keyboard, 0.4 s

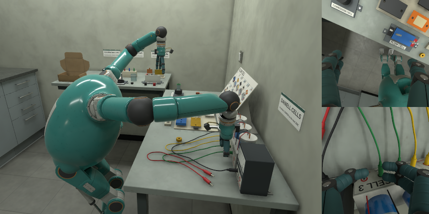R 260 478 746, 11 97 22, 18 -24 95, 23, tips 0 -20 129, 12 20 130, -12 19 131. L 1 293 1433, -1 100 0, 22 0 -98, 126, tips 0 75 145, 12 -74 147, -12 -74 147. Base. Camera 535, 0 37 93, 100 0 0

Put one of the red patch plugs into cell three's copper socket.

R> a44 f1 s50 k8 e25 j3 x2
